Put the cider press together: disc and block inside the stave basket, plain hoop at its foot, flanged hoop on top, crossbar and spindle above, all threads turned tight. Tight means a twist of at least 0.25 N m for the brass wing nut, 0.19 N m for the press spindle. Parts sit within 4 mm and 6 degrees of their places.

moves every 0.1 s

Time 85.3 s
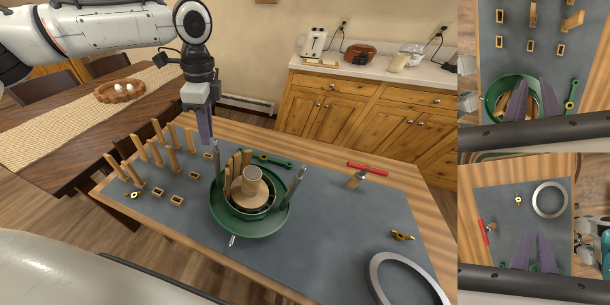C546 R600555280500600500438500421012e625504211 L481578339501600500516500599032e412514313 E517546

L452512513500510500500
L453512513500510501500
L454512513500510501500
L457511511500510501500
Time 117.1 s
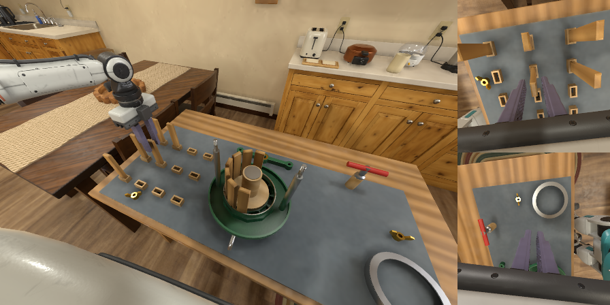C546 R600555280500600500438500421012e625504211 L429602356500600500540500592029e384527297 E517546

hold
hold
hold
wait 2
L500491500
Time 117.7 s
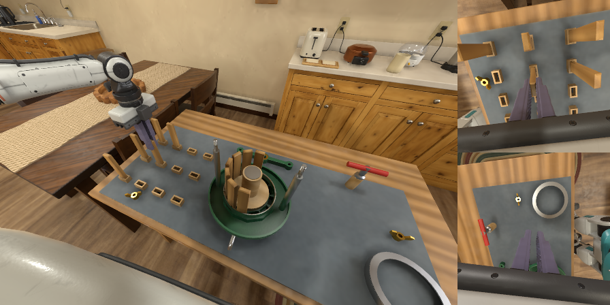C546 R600555280500600500438500421012e625504211 L429601356500600500540500592010e384527297 E517546

L500481500
L501471500500502500500
L504465499500503500500
L513460496500504500500
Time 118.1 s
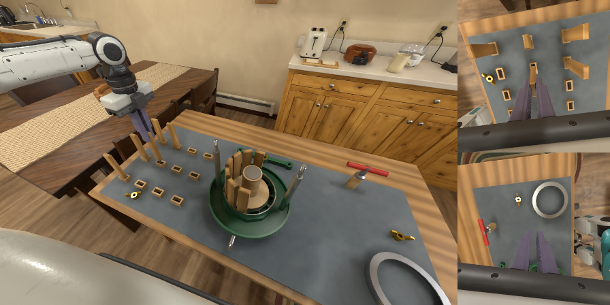C546 R600555280500600500438500421012e625504211 L430590356500600500542500591010e384524297 E517546

L522459493500506500500e509484505
L531462490500506500500e514480508
L537467487499506500500
L541473486499506500500
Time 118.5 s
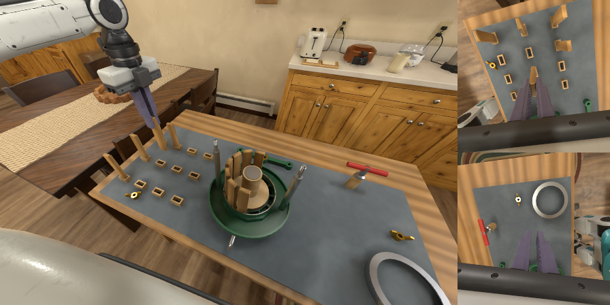C546 R600555280500600500438500421012e625504211 L443573352500600500550500587010e389517300 E517546

L544478486500506500500
L546481485500506500500
L547482485500506500500e527483512
L547483485500506499500e529483511
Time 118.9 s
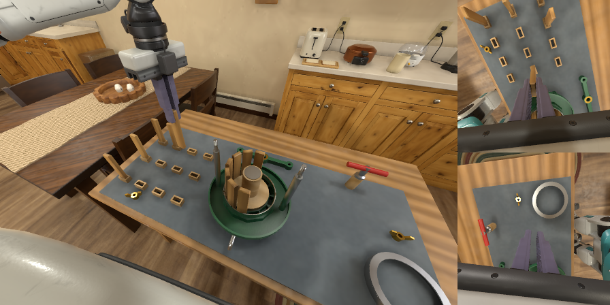C546 R600555280500600500438500421012e625504211 L463564345499600500558500582010e401510306 E517546

L547484485500506499500e531484510
L546484485500507499500e533485509
L547483485500507499500e535486508
L547483485500506500500e538486506
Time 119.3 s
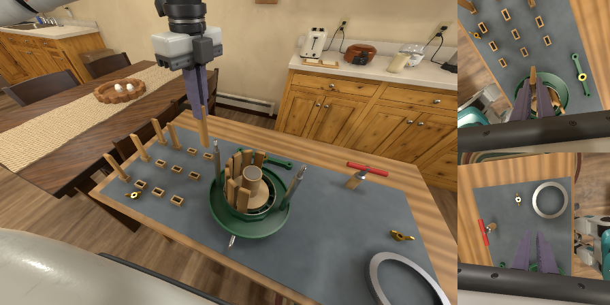C546 R600555280500600500438500421012e625504211 L484557338500600500566500575010e415503310 E517546

L547484485500506500500e540486504
L547484485500506499500e540488502
L546484485500506499500e541489500
L546484485500506499500e543490498
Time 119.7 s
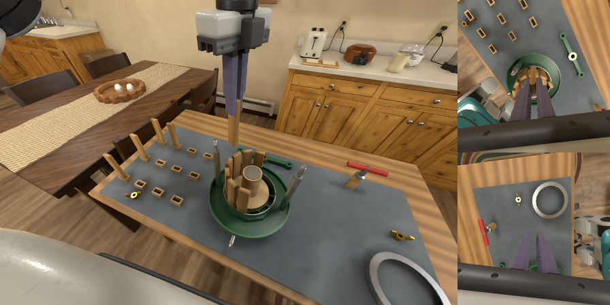C546 R600555280500600500438500421012e625504211 L504549331500600500572500569010e434497310 E517546

L547488485500506500500e544492495
L547498485500506500500e543497495
L544510486500506499500e537504497
L529528491500505499500e520511503
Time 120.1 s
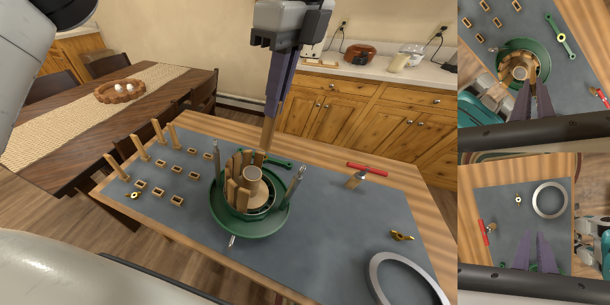C546 R600555280500600500438500421012e625504211 L525548325499600500579501562010e453496309 E517546

L512543497500503499500e504517509
L503550500e496520512
L500549500e495520511
L500543500e497517509
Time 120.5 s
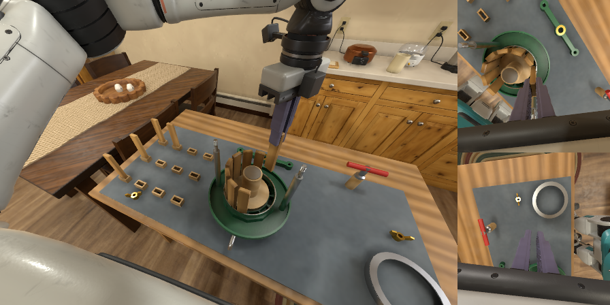C546 R600555280500600500438500421012e625504211 L528569324500600500580500560010e454504313 E517546

L500536500
L499527500
L499519500
L500510500
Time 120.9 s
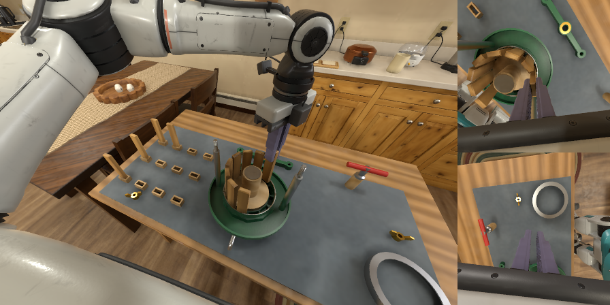C546 R600555280500600500438500421012e625504211 L528582324500600500580500560010e453510315 E517546

hold
hold
hold
L500500501
L500503502500501500500
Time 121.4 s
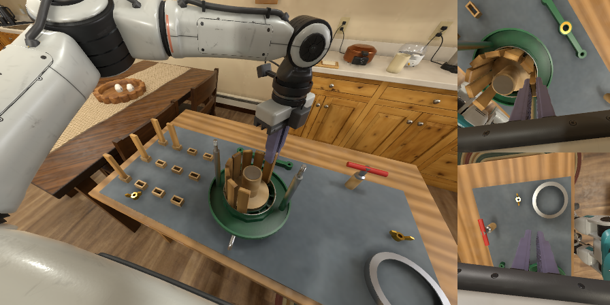C546 R600555280500600500438500421012e625504211 L528583324500600500580500560010e453511315 E517546

L500505502
L500505501
L500505500
L500505500
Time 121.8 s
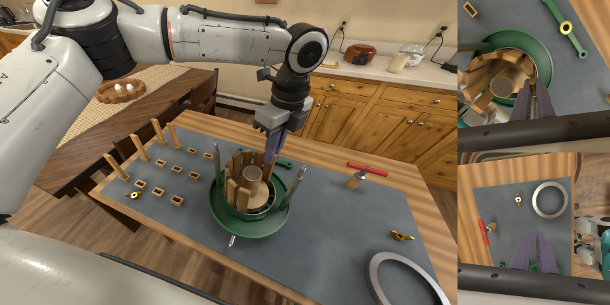C546 R600555280500600500438500421012e625504211 L528585324500600500581500559010e453512316 E517546

L500505500
L500505500
L500505500
L500505500
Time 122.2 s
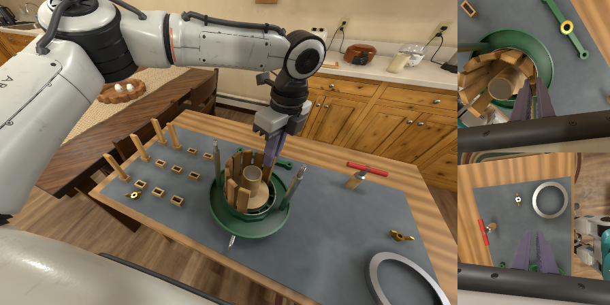C546 R600555280500600500438500421012e625504211 L528587324500600500581500559010e453513316 E517546

L500505500
L500506500
L500505500500500500510
L500502500500500500509
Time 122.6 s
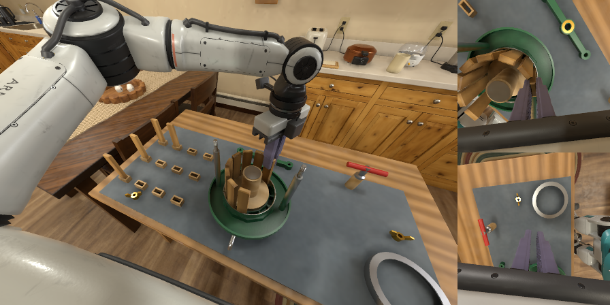C546 R600555280500600500438500421012e625504211 L528589324500600500581500559010e453514317 E517546

hold
hold
hold
hold
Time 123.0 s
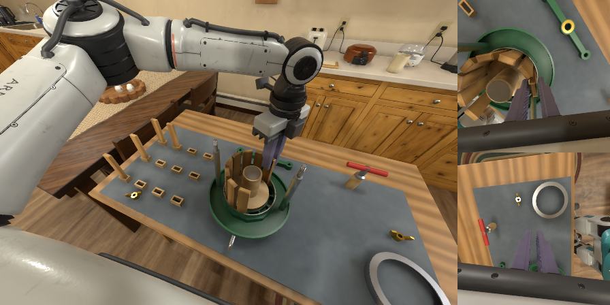C546 R600555280500600500438500421012e625504211 L528589324500600500581500559019e453514317 E517546

hold
hold
hold
hold
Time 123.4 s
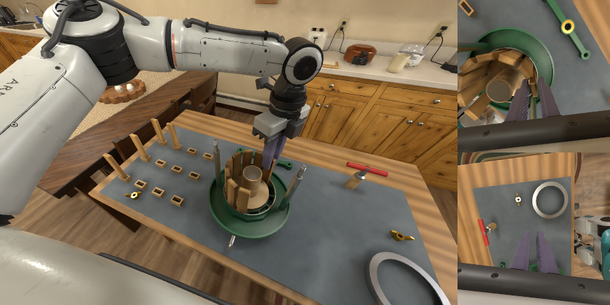C546 R600555280500600500438500421012e625504211 L528589324500600500581500559019e453514317 E517546

L500491500e501492497
L499481500
L499471500500499500500
L496467502500498501500
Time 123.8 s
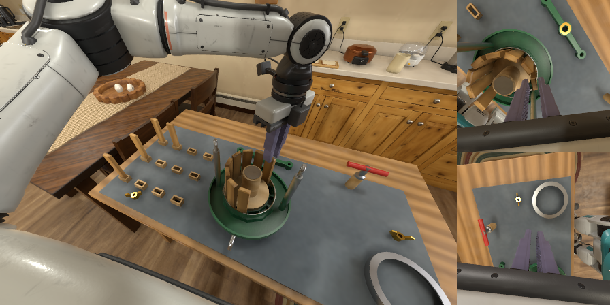C546 R600555280500600500438500421012e625504211 L528579324500600500580500560019e453510315 E517546

L483472511500496500500
L469482521500494500500e472492501
L460494526500493500500e466497502
L457504527500493500500e464504503
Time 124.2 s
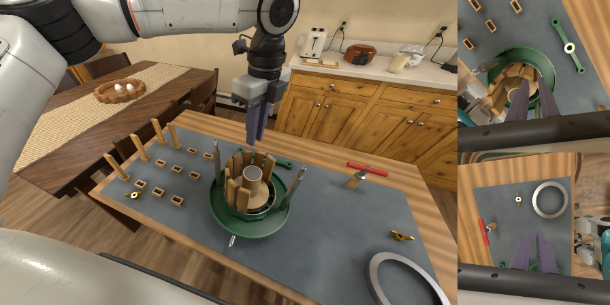C546 R600555280500600500438500421012e625504211 L514574334500600500574500567019e443507315 E517546

L456508528500493500500e465506502
L456508528500493501513e467506500
L457508528500493501500e470507499
L457508528500493500500e471508498
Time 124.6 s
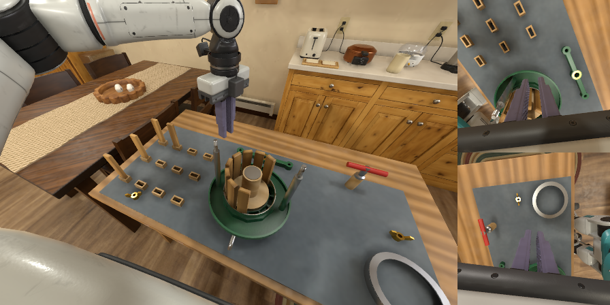C546 R600555280500600500438500421012e625504211 L494577346500600500567500575029e427510316 E517546

L456508528500492500500e473508497
L457508528500492501500e476508496
L457508528500493501500e479508496
L457508528500493500500e480508496
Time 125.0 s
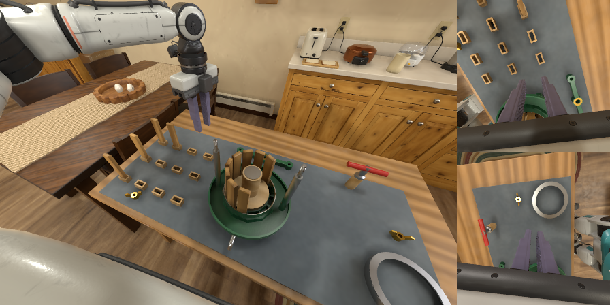C546 R600555280500600500438500421012e625504211 L475580359500600499558500582032e416513314 E517546

L457508528501493500500e483508497
L457508528501493501500e486508497
L457508528500493501500e489508497
L458508527500493500500e492508499
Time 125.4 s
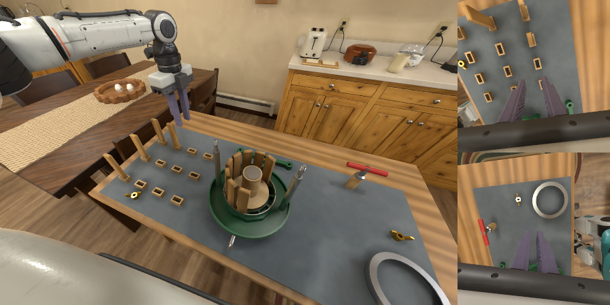C546 R600555280500600500438500421012e625504211 L456584371500600499548500588032e409517313 E517546

L461507525501493500500e494508500
L466506522501494501500e498507501
L473505518501495501500e501504502
L480504514500497500500e502503501
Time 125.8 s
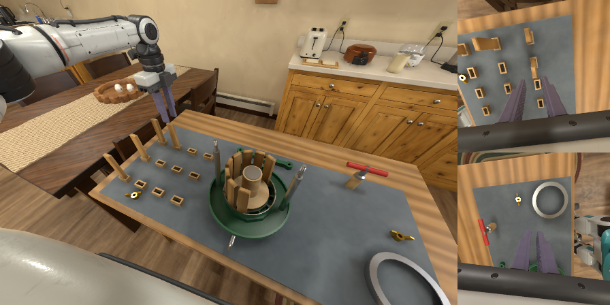C546 R600555280500600500438500421012e625504211 L443587379500600500541500591032e408520313 E517546

L489502508500498500500
hold
hold
hold
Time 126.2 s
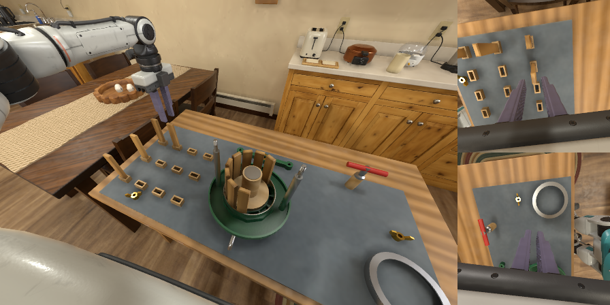C546 R600555280500600500438500421012e625504211 L440587381500600500540500592032e409521313 E517546

hold
hold
L500510500
L499520500
L499526500500501500500
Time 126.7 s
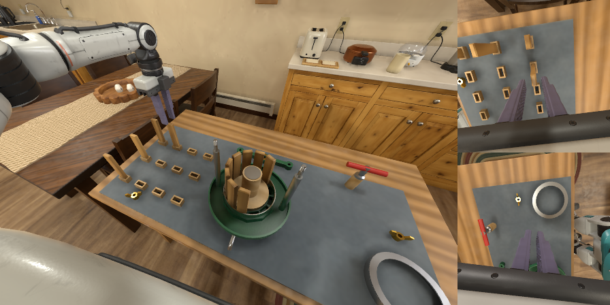C546 R600555280500600500438500421012e625504211 L440592381500600500540500592032e408523314 E517546

L500526500
L500522500
L500515500
L500508500
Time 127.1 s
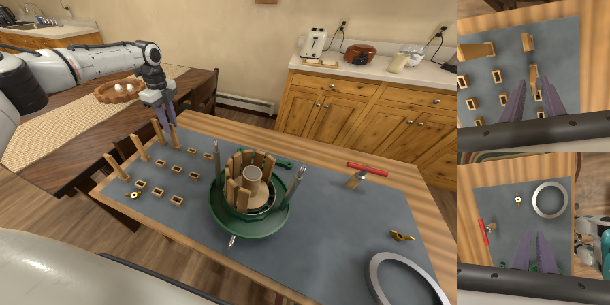C546 R600555280500600500438500421012e625504211 L440601381500600500540500591032e408527314 E517546

hold
hold
L500500500500500500468
hold
hold
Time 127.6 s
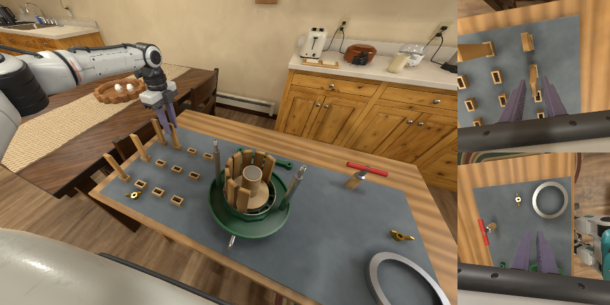C546 R600555280500600500438500421012e625504211 L440602382500600500540500591027e408527314 E517546

hold
hold
hold
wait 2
L500491500
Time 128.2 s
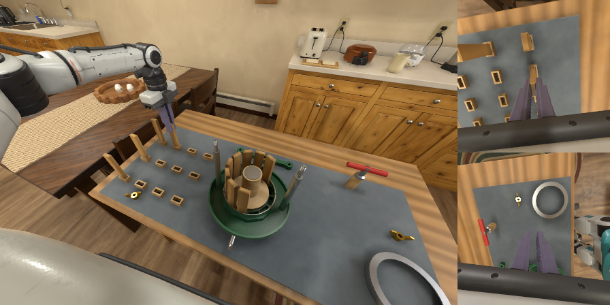C546 R600555280500600500438500421012e625504211 L440601381500600500540500591010e408527314 E517546

L500481500e501488498
L500471498500498500500
L502465495500497500500
L504463484500496500500
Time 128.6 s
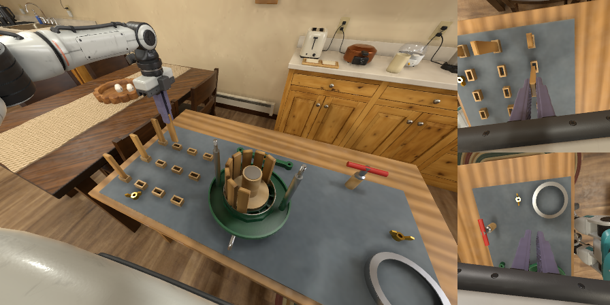C546 R600555280500600500438499421012e625504211 L441588380500600500537500593010e407522313 E517546

L506463473500495500500
L510470462499495500500
L513478456499494500500e479488483
L516482454499494500500e482489484
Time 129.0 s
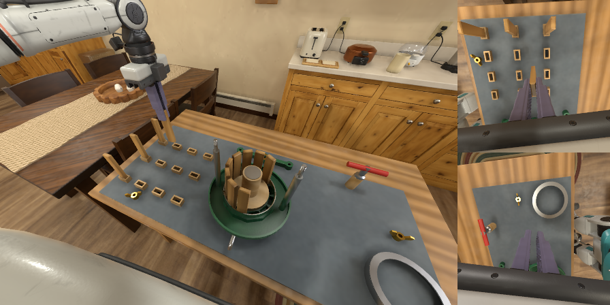C546 R600555280500600500438499421012e625504211 L445575363500600501529499596010e398515306 E517546

L520483454499494500500
L524483456499494500500
L527483458498495499500
L530483460498495499500
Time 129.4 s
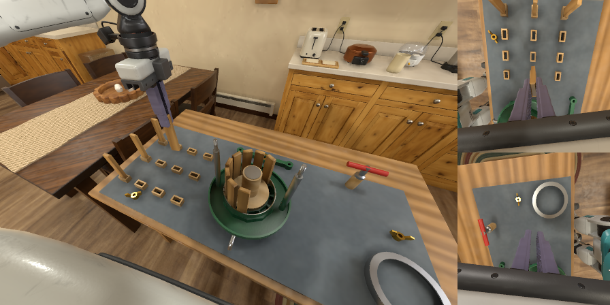C546 R600555280500600500438499421012e625504211 L456568344500600501521499598010e394512302 E517546

L532483462499494500500e509484500
L535482464499494500500e515481502
L537482465499494500500e519480503
L538483468499495499500
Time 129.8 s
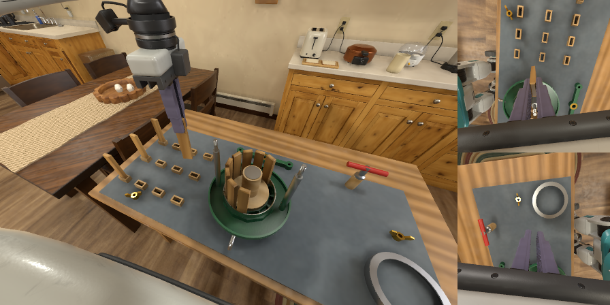C546 R600555280500600500438500421012e625504211 L471560328499600501512499599010e400504302 E517546

L538483470499495499500
L539483471499494500500
L541482472500494500500e533477502
L542483473500495499500e534477499
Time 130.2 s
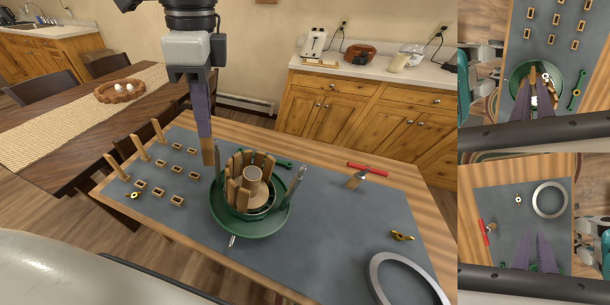C546 R600555280500600500438500421012e625504211 L489553315499600500503500600010e413495304 E517546

L542483473500495499500e535479497
L541484473499494499500e537481496
L541487473499494499500e538483495
L541497473500495500500e538487495
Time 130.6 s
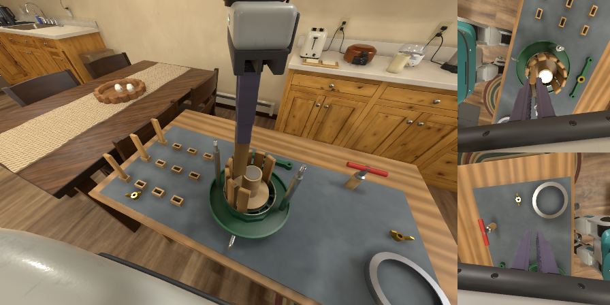C546 R600555280500600500438500421012e625504211 L507547303500600500495500600010e430486302 E517546

L538509475500495500500e536493496
L526527484500495499500e523502502
L512543494500497499500e510510509
L502550499e504514512
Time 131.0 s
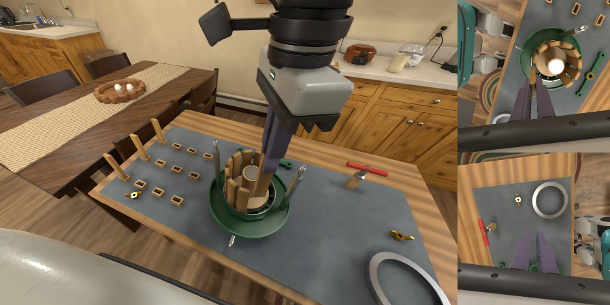C546 R600555280500600500438500421012e625504211 L517560297500600500489500599010e442486303 E517546

L500549500e504515512
L500543500e504513510
L500536500e505511508
L500527500e504509506
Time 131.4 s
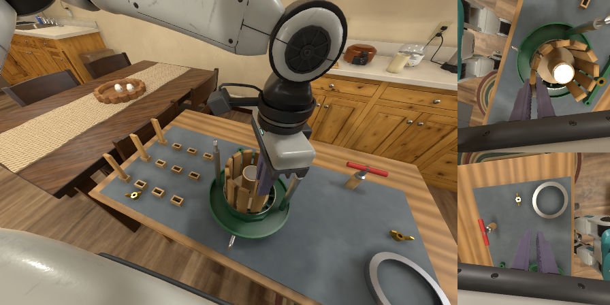C546 R600555280500600500438500421012e625504211 L517578297500600500489500599010e444492307 E517546

L500519500e503507504
L500510500e501503502
hold
hold
hold
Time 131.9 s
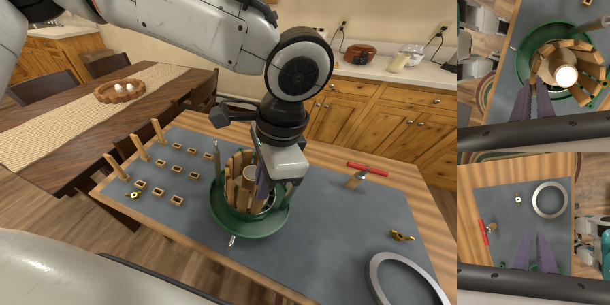C546 R600555280500600500438500421012e625504211 L517582297500600500489500599010e445494308 E517546

L500501501500499500500
L499503501
L499505501500499499500
L500505501
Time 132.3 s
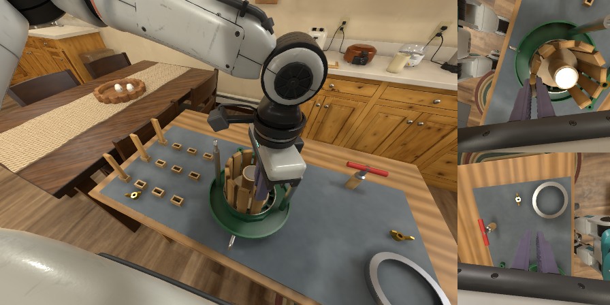C546 R600555280500600500438500421012e625504211 L516584297501600500488500599010e445494309 E517546

L500505500
L500505500
L500505500
L500506500
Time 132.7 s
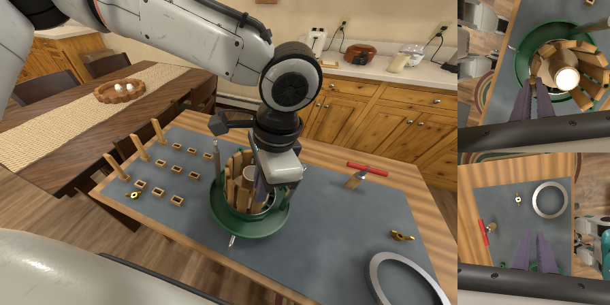C546 R600555280500600500438500421012e625504211 L516586297501600500488500599010e445495309 E517546

L500506500
L500505500
L500505500
L500505500
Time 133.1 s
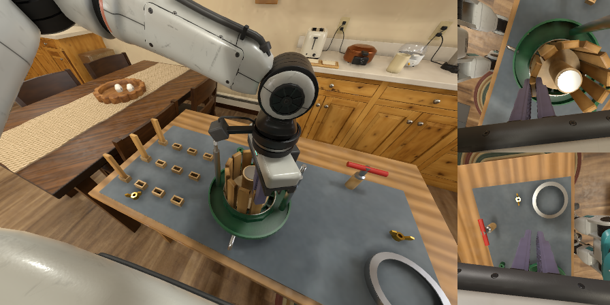C546 R600555280500600500438500421012e625504211 L516588297501600500488500599010e446496310 E517546

L500504500500500500510
L500502500500500500509
hold
hold
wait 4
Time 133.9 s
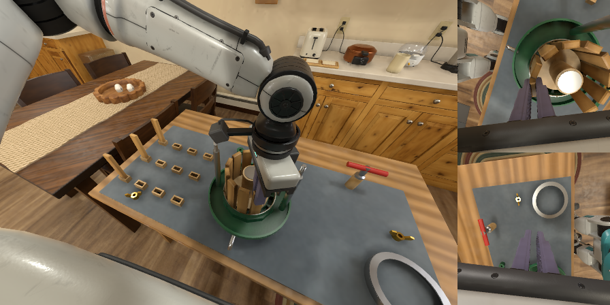C546 R600555280500600500438500421012e625504211 L516589297501600500488500599015e446497310 E517546

hold
hold
hold
hold
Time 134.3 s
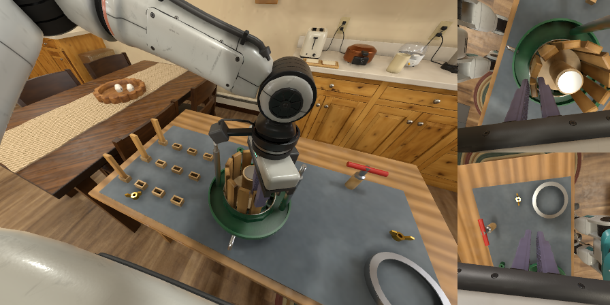C546 R600555280500600500438500421012e625504211 L516589297501600500488500599019e446497310 E517546

hold
L500491500
L500481500
L499472500e494489493
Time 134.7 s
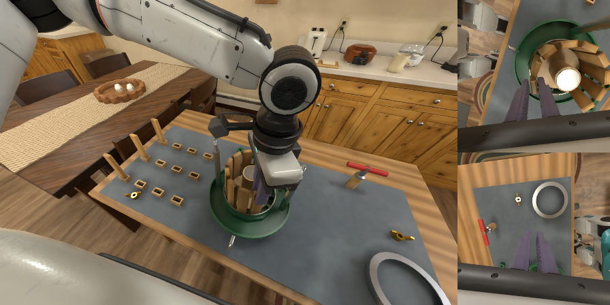C546 R600555280500600500438500421012e625504211 L516585297501600500488500599019e445496309 E517546

L496468501500501500500e491487492
L483472506500503500500e478492495
L468480512500505500500e463498498
L457491515500506501500e455505499
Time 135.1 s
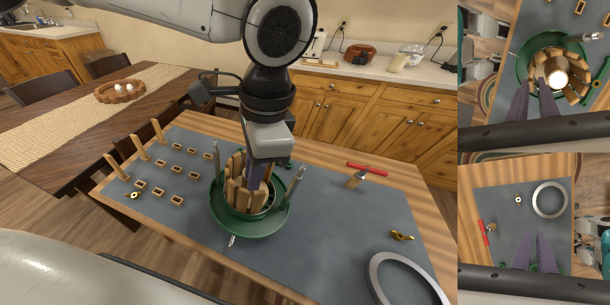C546 R600555280500600500438500421012e625504211 L509573300501600500492500600019e434492307 E517546

L453501517500506501500e453510499
L453506517500506501500e452514497
L452507517500506501500e453516494
L452508517500506501500e454517490
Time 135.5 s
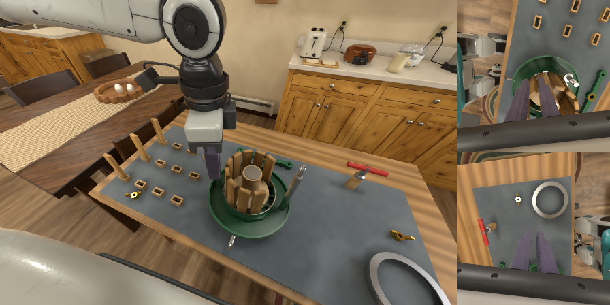C546 R600555280500600500438499421012e625504211 L488575308501600500501500600019e413498306 E517546

L453507517500506501513e455519488
L453506516500506501500e457521485
L452506516500506501500e460522482
L452507517500506501500e462523480
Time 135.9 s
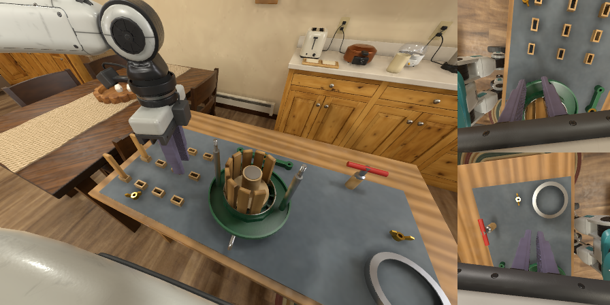C546 R600555280500600500438499421012e625504211 L467578315501600500511500599032e393508299 E517546

L453507517500506501500e466523479
L453506517501506501500e470524478
L453506518501506501500e473523477
L452506517500506501500
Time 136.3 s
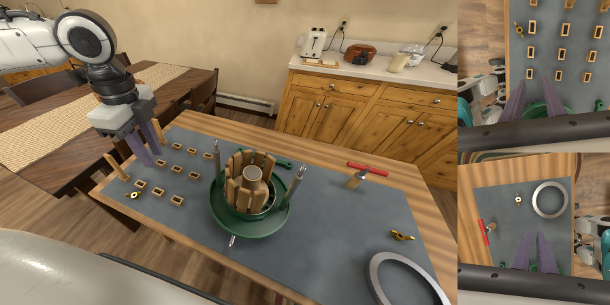C546 R600555280500600500438500421012e625504211 L446581323501600500520500598032e378519288 E517546

L452506517500506501500
L453507517501506501500
L453507518501506501500
L453506518500506501500
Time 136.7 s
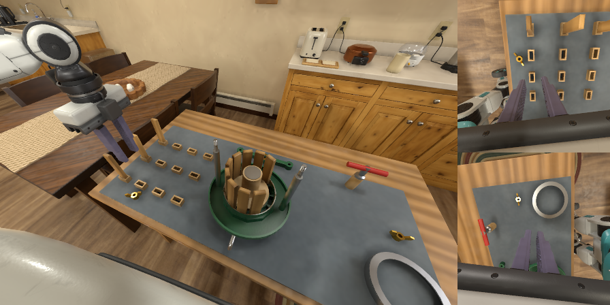C546 R600555280500600500438500421012e625504211 L425584330501600500530500596032e371529279 E517546

L454506517500506501500
L458505516501505501500
L462504514501504501500
L470504511500504501500
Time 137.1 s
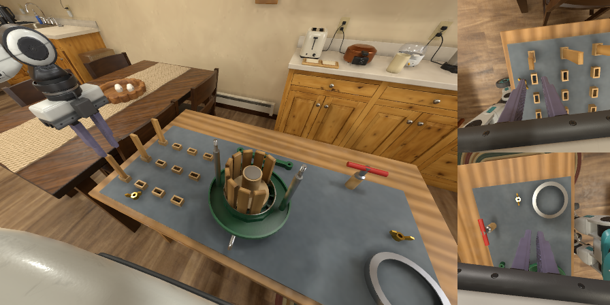C546 R600555280500600500438500421012e625504211 L406586337501600500537500593032e368534274 E517546

L478503509500503501500
L488501505
L496500502
hold
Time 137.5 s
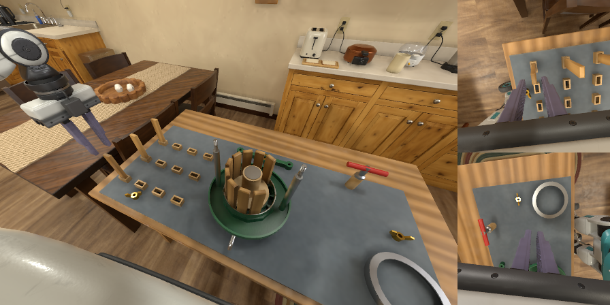C546 R600555280500600500438500421012e625504211 L400587339500600500540500592032e367535273 E517546

hold
hold
hold
L500510500
L500521500
